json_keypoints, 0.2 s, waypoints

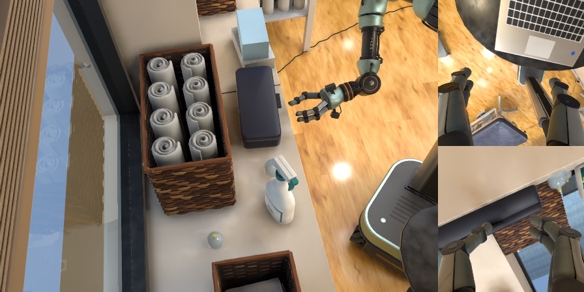R 311 -509 54, 79 -60 -14, 61 71 36, 64, tips 0 -41 145, 12 40 147, -12 40 147. L 410 362 348, 0 0 -100, 0 -100 0, 126, tips 0 75 145, 12 -74 147, -12 -74 147. Camera 1088 -120 1207, -38 -37 -84, -61 79 -8
{"right": {"points": [216.6, -437.0, 70.1, 285.8, -538.9, 38.6, 336.5, -479.2, 68.5], "thumb": [0.0, -41.2, 145.5], "index": [11.5, 39.8, 146.6], "middle": [-11.5, 39.8, 146.6]}, "left": {"points": [410.5, 361.7, 467.8, 410.4, 288.6, 347.8, 410.4, 434.7, 347.8], "thumb": [0.0, 75.1, 145.4], "index": [11.5, -74.1, 146.5], "middle": [-11.5, -74.1, 146.5]}}

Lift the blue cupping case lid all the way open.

{"right": {"points": [215.7, -438.7, 68.9, 284.1, -541.3, 38.0, 335.1, -482.2, 67.5], "thumb": [0.0, -41.0, 145.4], "index": [11.5, 39.7, 146.7], "middle": [-11.5, 39.7, 146.7]}, "left": {"points": [411.1, 361.2, 467.3, 411.1, 288.1, 347.3, 411.1, 434.2, 347.3]}}
